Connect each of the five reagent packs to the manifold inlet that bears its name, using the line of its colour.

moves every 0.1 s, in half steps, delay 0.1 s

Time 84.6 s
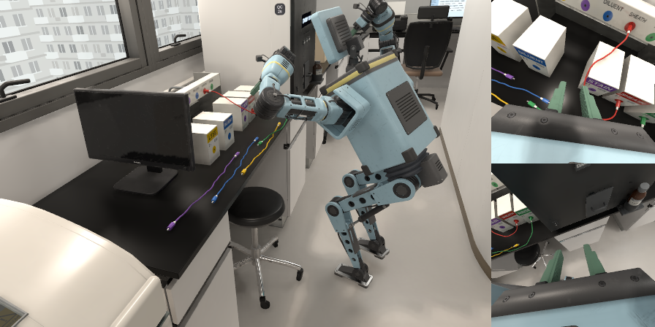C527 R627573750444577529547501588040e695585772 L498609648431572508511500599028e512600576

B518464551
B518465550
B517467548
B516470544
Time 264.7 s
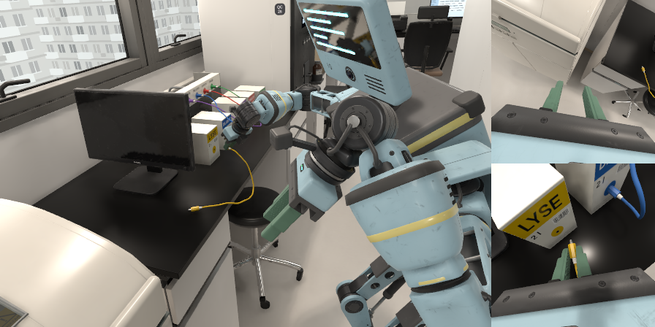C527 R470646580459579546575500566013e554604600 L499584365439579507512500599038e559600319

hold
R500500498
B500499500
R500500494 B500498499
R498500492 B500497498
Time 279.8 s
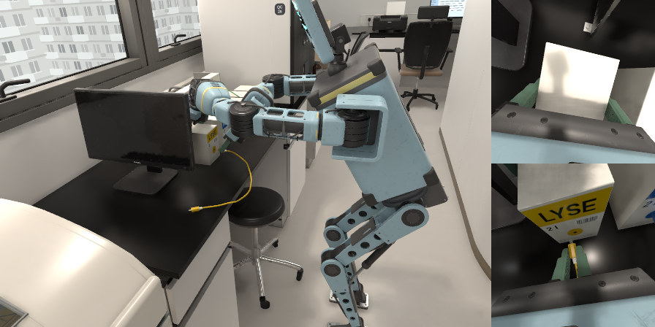C527 R464650581441578522535500594013e522600641 L434635593473596510536500593100e489595523

R488504509
hold
R498500500
hold
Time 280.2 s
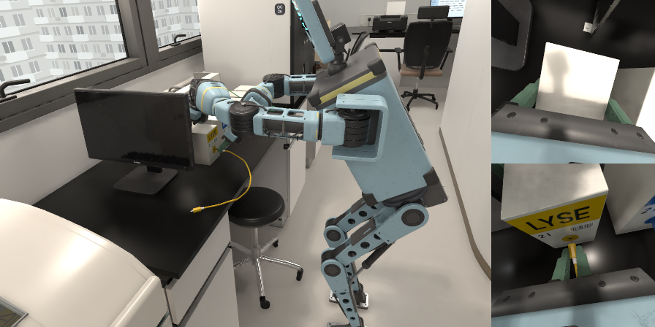C527 R462651583441578522535500594013e522601643 L434635593473596511536500593100e489595522

hold
hold
hold
hold
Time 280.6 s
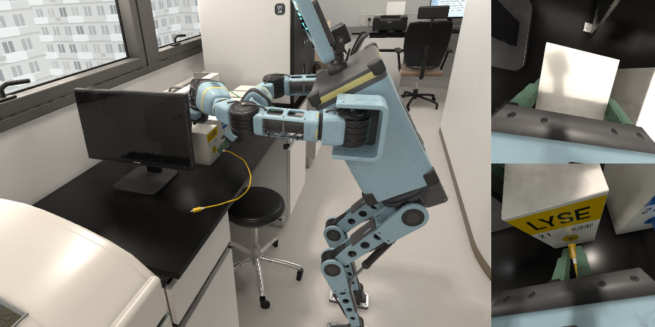C527 R462651583441578522535500594013e522601643 L434635593473596511536500593100e489595522

hold
hold
hold
R496502500
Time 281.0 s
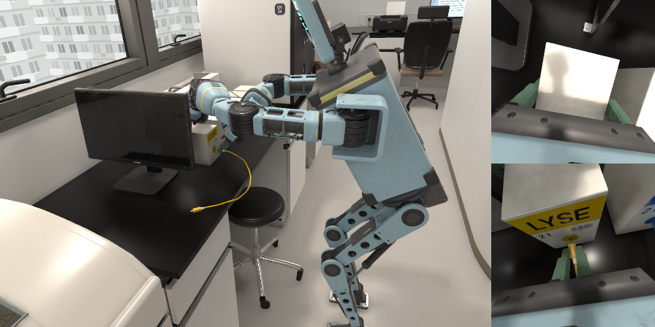C527 R462651583441578522535500594013e522601643 L434635593473596511536500593100e489595523

hold
hold
hold
hold
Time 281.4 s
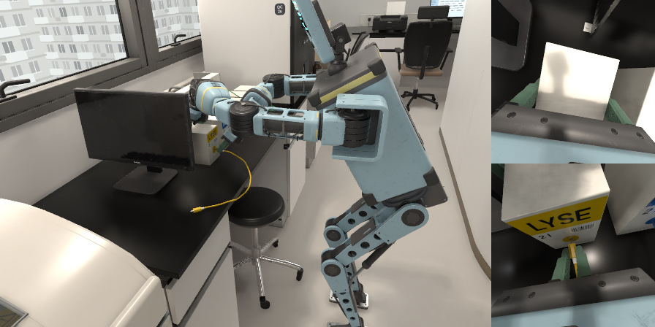C527 R461651583441578522535500594013e522601642 L434635593473596511536500593100e489595522

R496500502
R492500502502502502500
R488500503
R486500505
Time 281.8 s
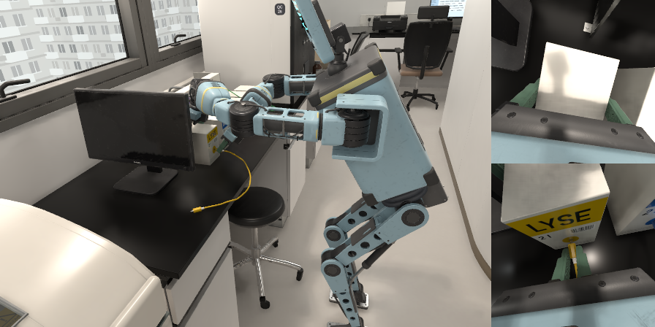C527 R461651583441578523536500593013e522601642 L434635593472596511536500593100e489595522

R484500507
R480498509
R479498511502500504500
R477496511502500506500
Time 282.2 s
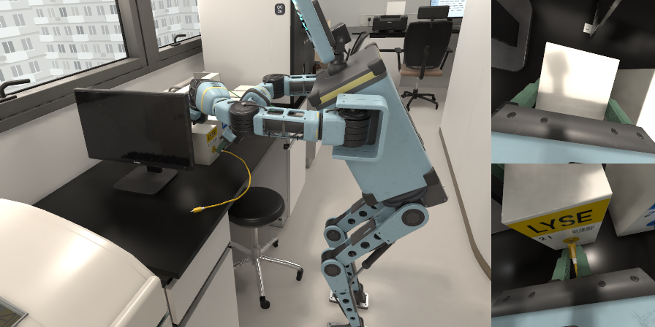C527 R460651583442578523536499593013e522601641 L434635593472595511537500593100e489595523

R475496511502500508500
R471496514
R469494516500502508500
R467494516503502510500
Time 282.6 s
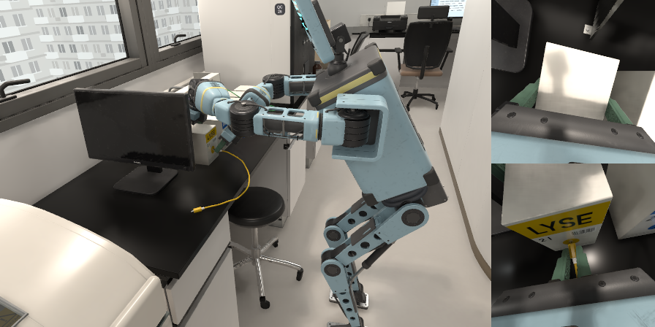C527 R459651584441578523535499594013e522601641 L433635594472595511537500593100e489595523

R465494518
R463492520503502512500
R465492518
R463492520
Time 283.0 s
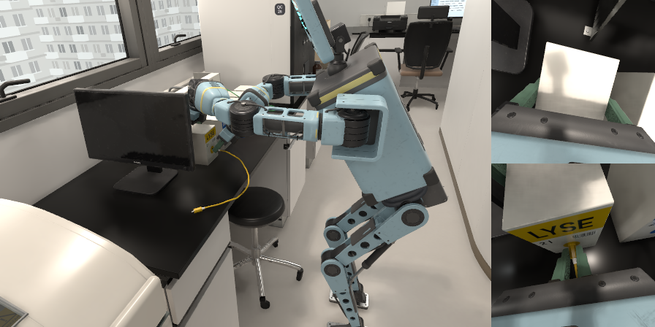C527 R457651584441577523535499594013e522601641 L432635593472595511536500593100e489594524

R459492522503502512500
R498500500500500500500 L498502500500500500500
L500502500
R504502498
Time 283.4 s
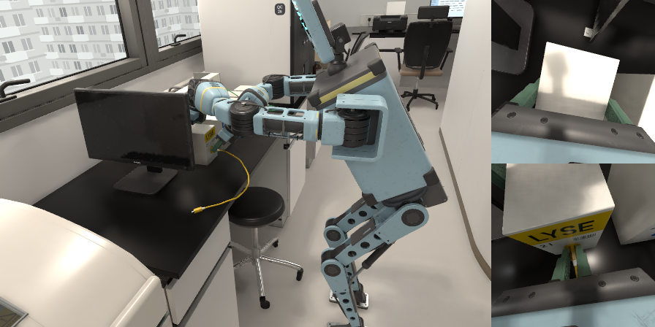C527 R455651584441577523536499593013e522601641 L432635594472595511536500593100e490594524

hold
hold
hold
R504502498500500498517 L500500500500500500510
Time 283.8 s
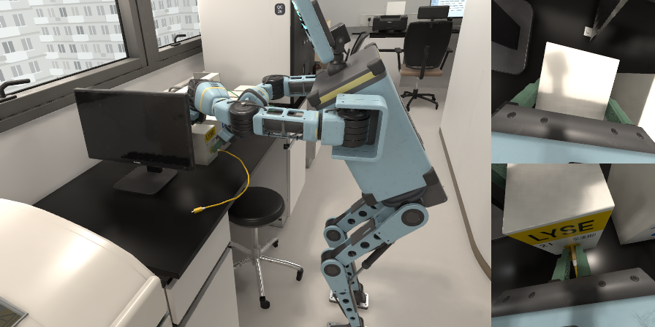C527 R456651584441577523535499594013e522602641 L432635593472595511536500593100e489595523

hold
R500500500
hold
hold
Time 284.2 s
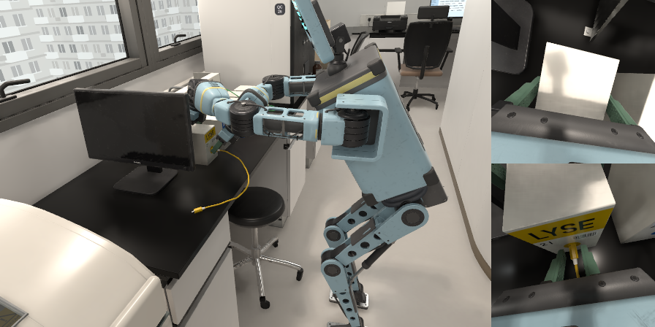C527 R456651584441578523535499594030e522602641 L432635593472595511536500593110e489594524

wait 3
R502500500
hold
hold
R502498500 L498498500
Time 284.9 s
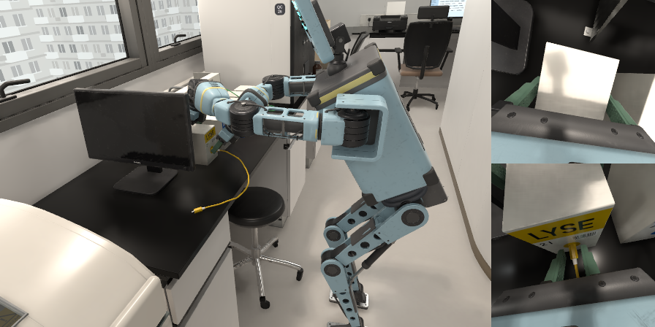C527 R456651584441578523535499594030e522602641 L432635594472595511536500593110e489595524

R506492498 L498488500
R514480495 L502474500
R528464491e500476504 L504452498
R537450486e500466502 L508434492500498502500
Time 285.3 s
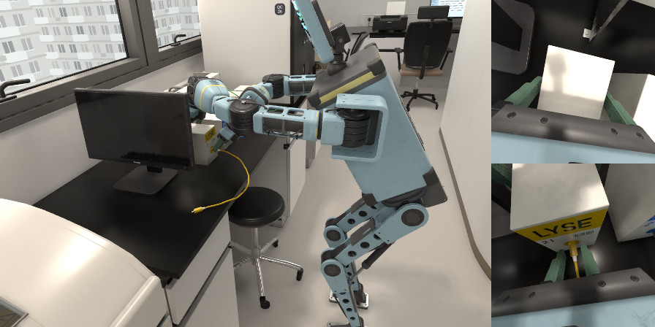C527 R458648583441578523535499594030e522601641 L432631593472595511536500593110e490593524

R543444482500498502500 L525430477502492504500
R543450476500492502500 L542436458502486506500
R532476466502482502500 L553444443500482506500
R520500459502474506500 L559444439500480506500
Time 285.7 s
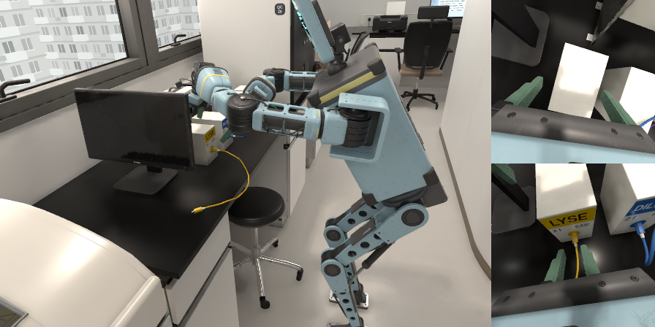C527 R467637579439577520531500595030e522594642 L438617587467594510529500596110e488587516

R512512465500476506500 L561446439502480506500e498474426
R507510478500484504500 L563448439502480506500
R503506490500492502500 L563448435500482506500e507464436
L559450433500484506492e516446427
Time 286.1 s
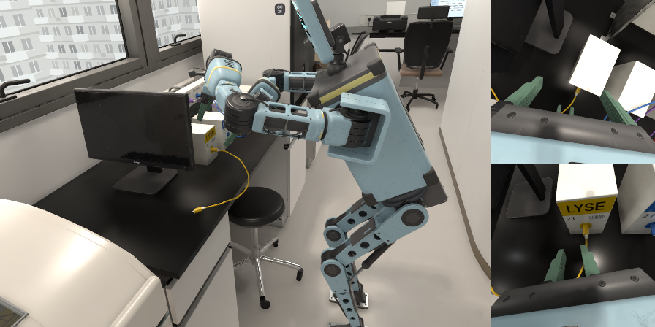C527 R469638572434574511516500599030e522595642 L452605573461592506515500599110e487582500

L548462423502490508500e522450415
L536478414502502508485e527466401
L519496405502514506500e528496388
L503512404502524506485e530526382
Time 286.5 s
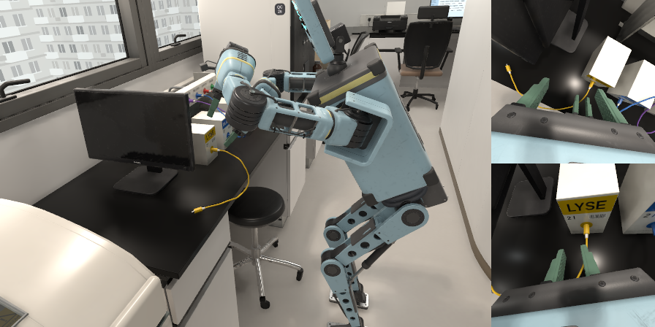C527 R470639572434574511516500599030e522596642 L461598555454589506512499599088e491572481

L491526406502532506500e536544382
L487530407502534508485e548546383
L487530409502534508500
L487528411502534508486
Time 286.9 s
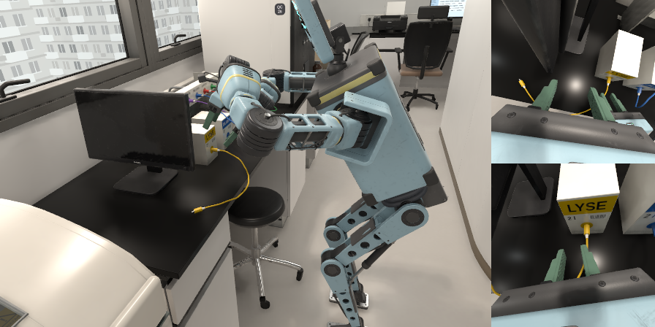C527 R469639572434574511516500599030e522595642 L459603535452586519535498594059e499580456

L494520422502532508500
L503510442503530510495
R500500500 L521488483505528514500
L537468522509522516500
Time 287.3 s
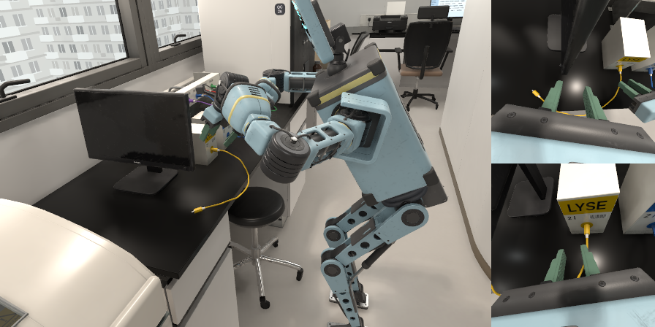C527 R469639572434574511516500599030e522595642 L458607520453583531554499584040e513589437

L542458548509514512500
L539456554508506510500
L530468545506504508500e487478517
L519480527
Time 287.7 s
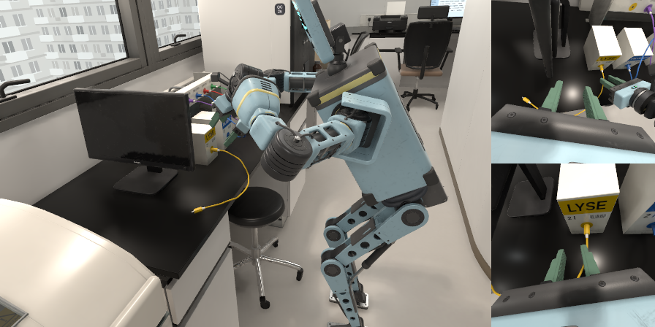C527 R469639572434574511516500599030e522595642 L468598529449575543564500577040e513588437

L509490512502502502500
hold
hold
hold
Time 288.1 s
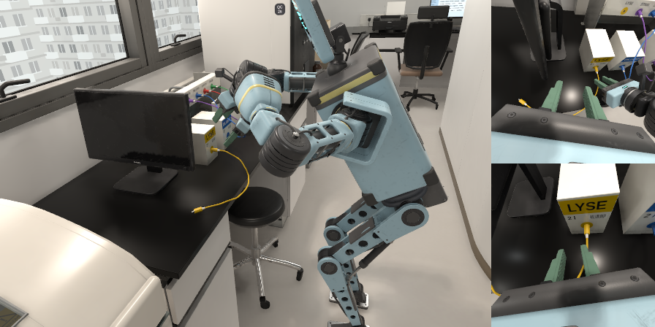C527 R469639572434574511516500599030e522595642 L469596532448574544565500576040e513585438

hold
B499503502
B499508506
B498514511
B497519515
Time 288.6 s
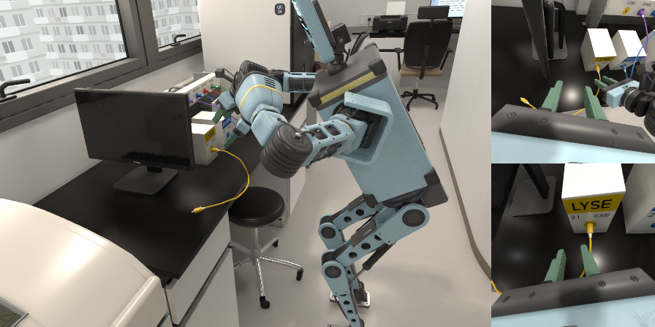C527 R469639570434574510515500599030e521595640 L469596530448574543564500577040e513585436

B496524518
B495528521
B494531524
B494534526
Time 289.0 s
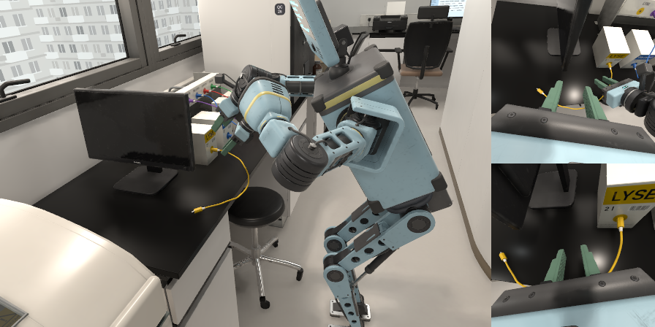C527 R467639549433574506509500600030e516595625 L470596509445574540559500580040e519585421

B494535527
B493535527
B493535527
B494534526
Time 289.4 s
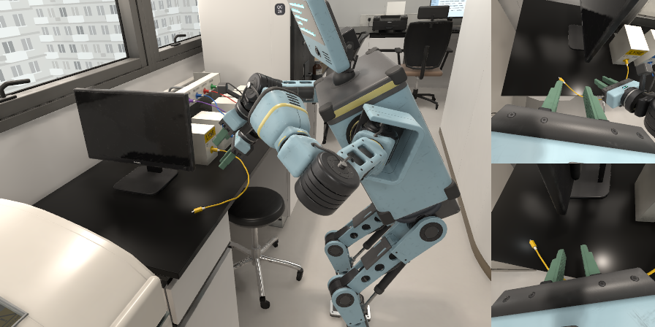C527 R467639522433574501501500600030e509595602 L473596482442574536553500585040e529585399

B495531524
B495528521
B496524518
B497519515
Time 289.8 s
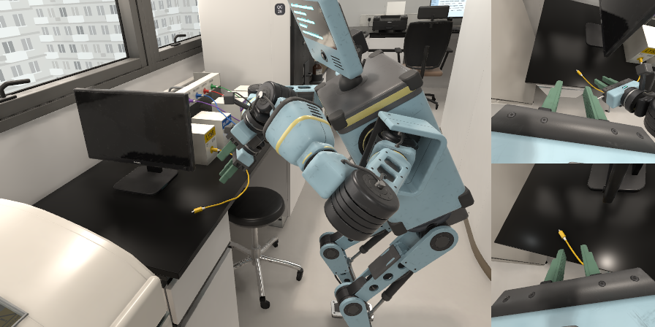C527 R469639499433574496494500600030e505595581 L477596460440574531546500589040e540585380

B497514511
B498508506
hold
hold
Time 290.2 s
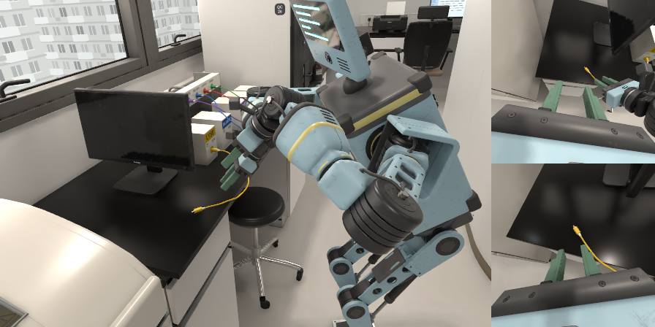C527 R470639490433574494491500600030e503595571 L480596451439573530544500590040e545585371

hold
hold
hold
R492504500500498500500
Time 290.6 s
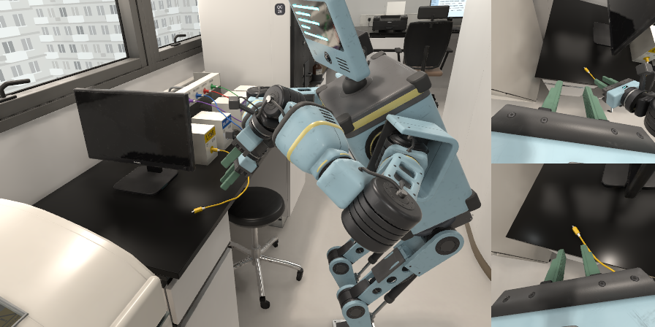C527 R470639491433574494491500600030e503595571 L480596451439574530544500590040e545585371

R480510501500494502500
R462518500500490504500
R446524499498484504500
R432532499498480504500
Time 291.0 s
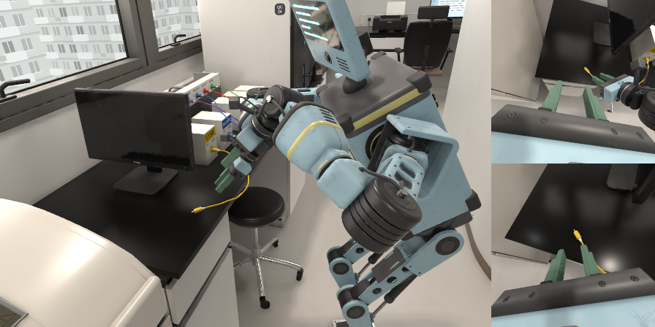C527 R464641490433573490485500599030e503597573 L480596451439574530544500590040e545585371

R428538500498480506500e501520518
R444548499498484504500e500522508
R464548500500488504500
R482540499500494502500
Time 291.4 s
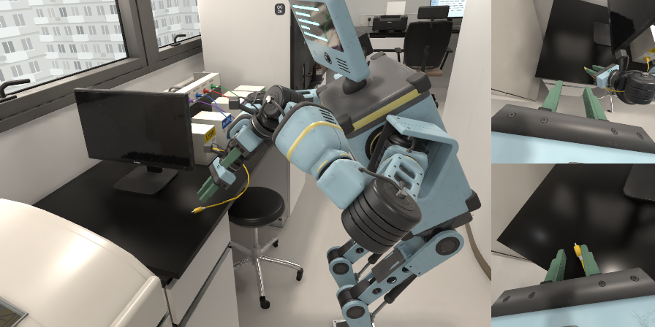C527 R451651490433571481472500596030e504602576 L480596451439574530544500590040e545586371

R494526500
R500512500
hold
R500500500
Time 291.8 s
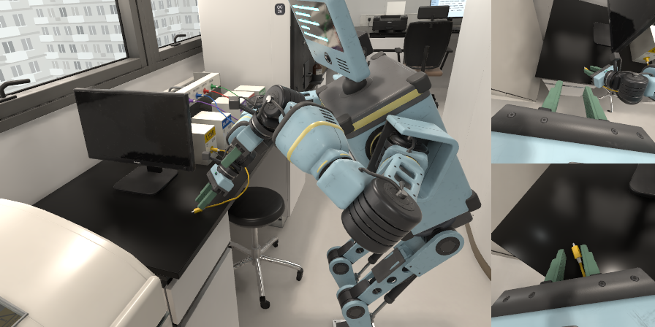C527 R449656490432571479471500596030e504606576 L480596451439574530544500590040e545586371

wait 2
R500502500500496500500
R496504502500488500500
R494506504500482500500
R496508502500484500500
R498510502500488500500
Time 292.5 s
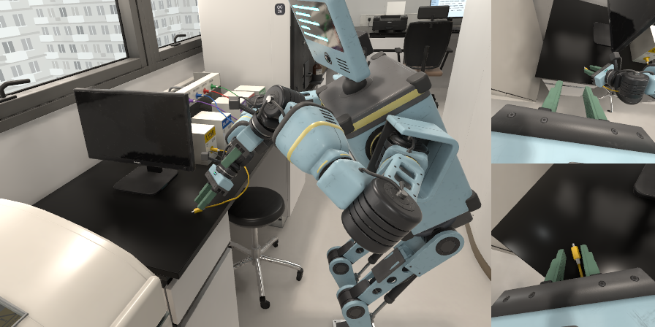C527 R449656491434571475465500594030e504606579 L480596451439574530544500590040e545586371

R498510500
R498510500500498500500
R500510500
R500512500
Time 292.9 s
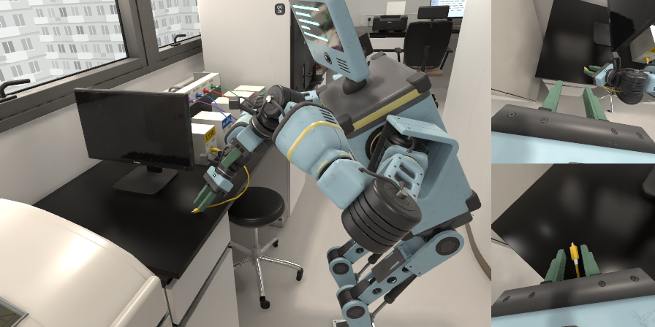C527 R448659491436571471458500591030e504607580 L480596451439574530544500590040e545586371

R500512500e500498496
R500512500e500498496
R500510500
R502512500
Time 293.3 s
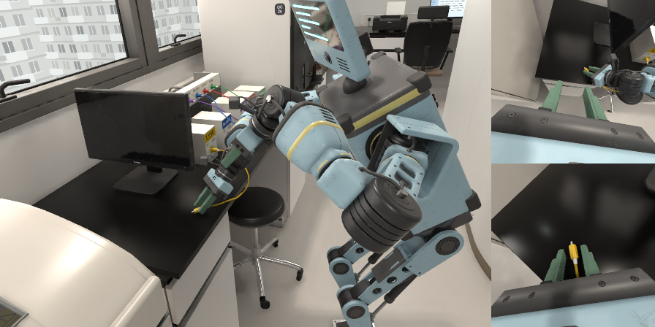C527 R448661491436571471458500591030e505608580 L480596451439573530544500590040e545585371

R500500500500500500497
hold
hold
hold
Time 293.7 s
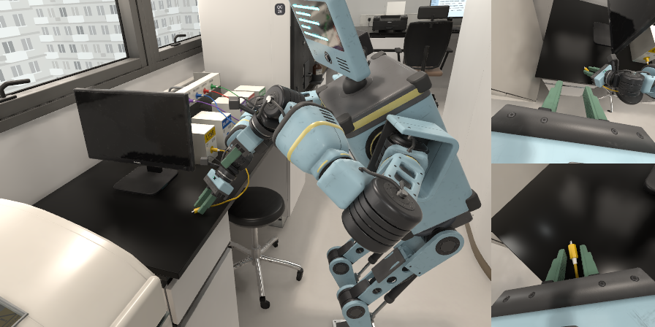C527 R448661491435571471458500591027e505608580 L480596451439574530544500590040e545585371

hold
hold
R500500500500500500473
hold
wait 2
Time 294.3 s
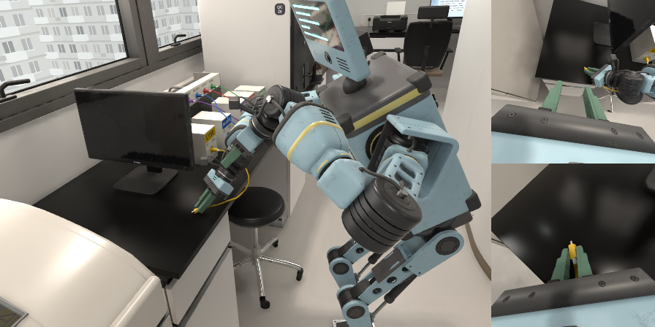C527 R448661491435571471458500591013e505608580 L480596451439574530544500590040e545585371

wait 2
R500488500
R502474504
R507456522500506500500
R514444541500512498500
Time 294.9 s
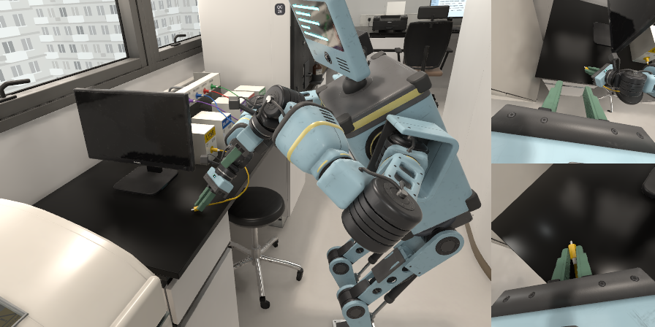C527 R448659491435570471458500591013e505607581 L480596451439574530544500590040e545585371

R521444563500518498500e507462550
R528452583500522500500e511464560
R531454591500524500500e517470567
R531454593500526500500e519474561
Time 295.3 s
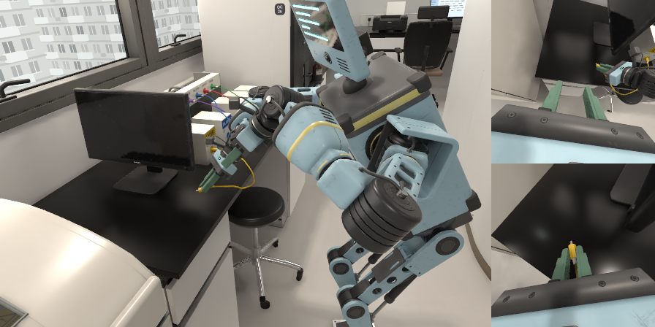C527 R453647504433571479470500595013e506600591 L480596451439574530544500590040e545586371

R531454591500526500500e521476557
R531458593500526500500e525476559
R523454593500524500500e529474559
R513454593500522498500e533472558
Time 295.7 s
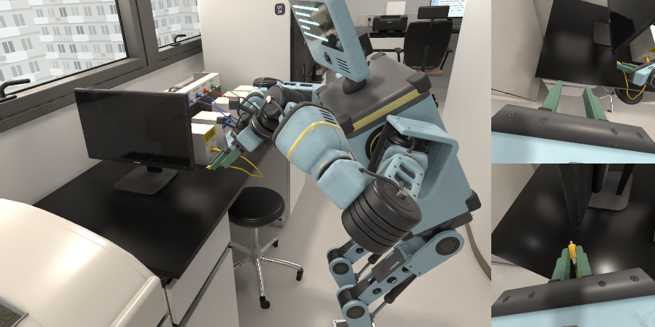C527 R459638522430570490486500599013e511594605 L480596451439574530544500590040e545586371

R495456594500518498500e537474558
R475458591500514500500
R458464586500508500500
R446466583500504502500
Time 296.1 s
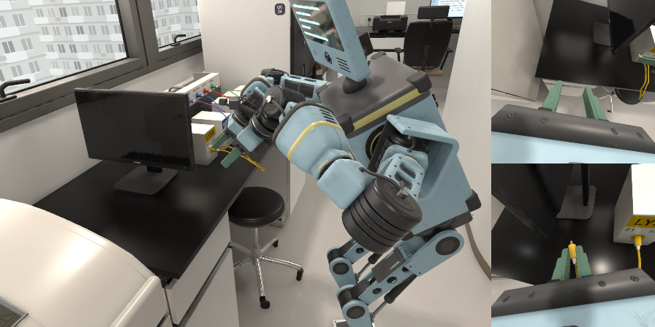C527 R459627545429571501502500600013e519589618 L480596451439574530544500590040e545585371

R440468581500504502500
R442472581500506500500e523490525
R444476585500508500500e523488525
R448480587500510502500
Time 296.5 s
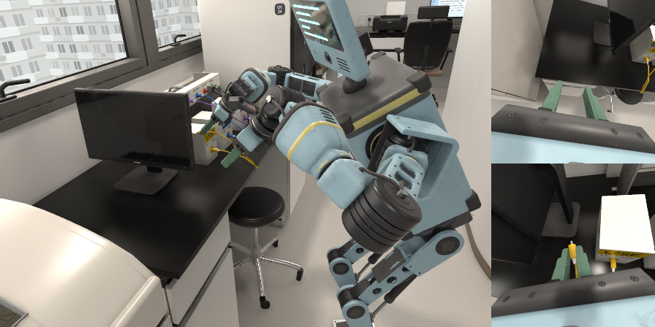C527 R447621563429571504506500600013e526588626 L480596451439574530544500590040e545585371

R451486591500514502500 L500500500
R453488595500516502500
R455490596500516500500
R457490594500516500500e506496508
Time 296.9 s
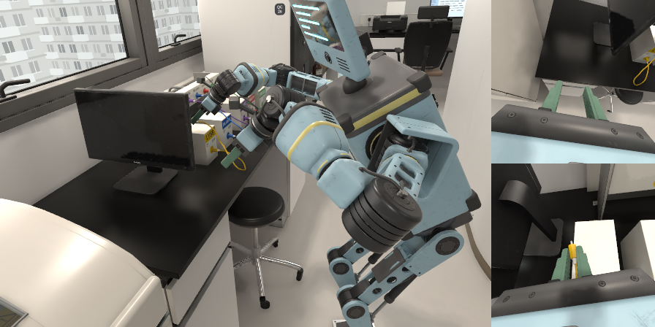C527 R437618580430570510514500599013e530588630 L480596451439574530544500590040e545585371

R457490592500516502500e504494502
R457490592500518502500e498498498
R458492588500516500500e494500494
R464494578502514500500e492498492
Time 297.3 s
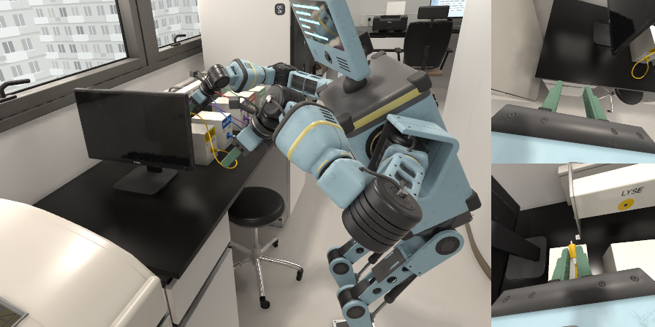C527 R427615604431570519528501596013e531588631 L480596451439573530544500590040e545585371

R475492555502510502500
R486496531500506502500
R493498514
hold
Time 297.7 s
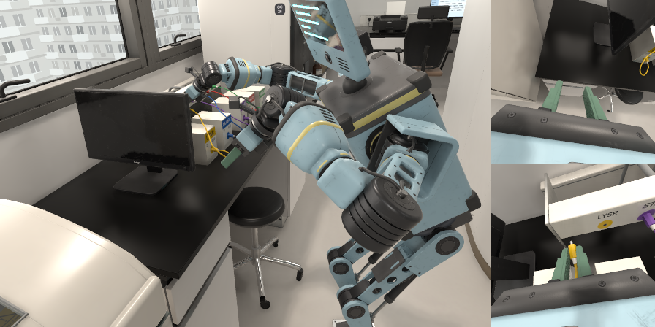C527 R421614617433570525535500594013e529588629 L480596451439574530544500590040e545585371

R500500500
hold
hold
R503504512
R505508526
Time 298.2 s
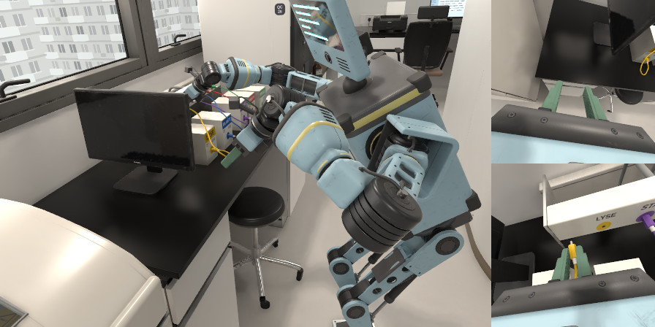C527 R420614617433570525535500594013e529588629 L480596451439574530544500590040e545585371

R508514546
R511518560
R511520566
R507518560502498502500
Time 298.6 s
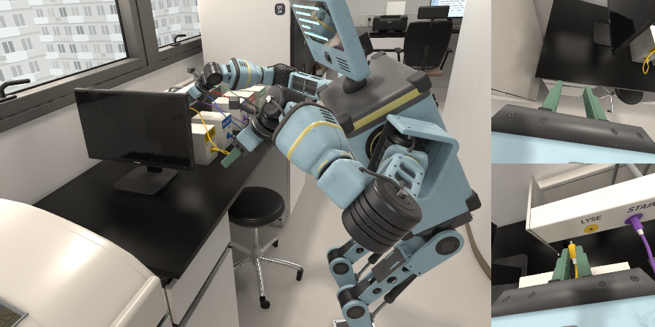C527 R422617626433570525535500594013e533590633 L480596451439574530544500590040e545585371

R496512542
R487506525
R488500509
hold
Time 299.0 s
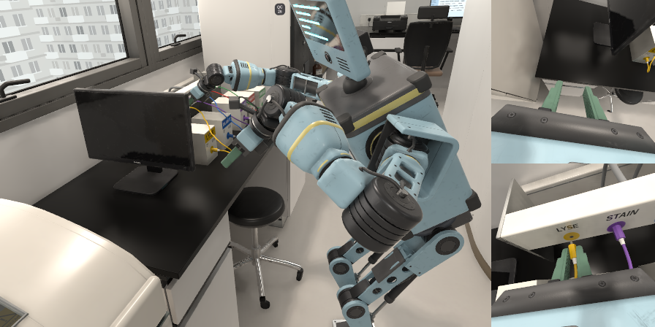C527 R422620636432569525534500594013e535592635 L480596451439574530544500590040e545585371

hold
hold
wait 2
R496498502500502500500
R490498505
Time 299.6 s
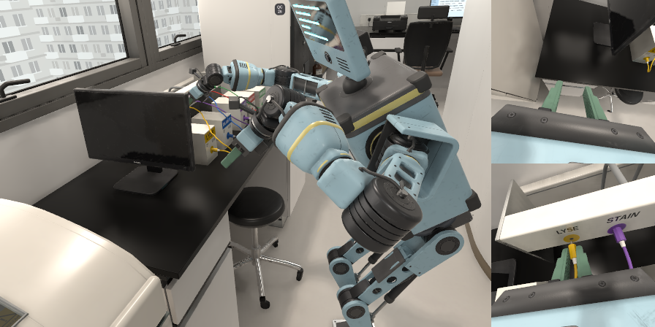C527 R421620636432569525534500594013e534592634 L480596451439574530544500590040e545585371

R488498503e494492492
R490498503500500502500
R492498502
hold
